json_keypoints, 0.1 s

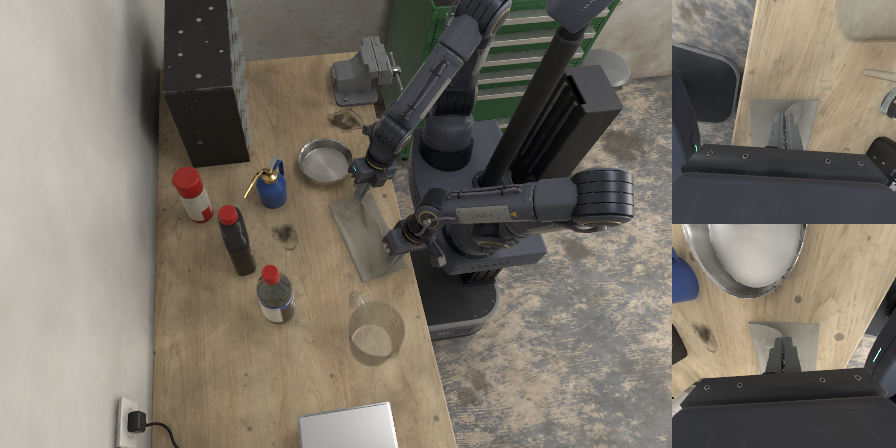R 353 25 53, 29 8 -95, -93 -22 -30, 2. L 307 225 52, 29 6 -95, 93 22 30, 2. Camera 545 683 1143, -9 -46 -88, -99 15 2
{"right": {"points": [318.9, 14.8, 167.1, 363.5, 27.4, 55.9, 343.2, 22.5, 49.4]}, "left": {"points": [272.0, 218.9, 166.6, 317.5, 227.8, 55.4, 297.3, 223.1, 48.9]}}

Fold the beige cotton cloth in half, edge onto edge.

{"right": {"points": [289.3, 5.7, 144.2, 339.3, 19.7, 35.5, 320.7, 15.3, 28.3]}, "left": {"points": [241.2, 214.0, 143.7, 292.2, 223.8, 35.0, 274.0, 219.5, 27.9]}}
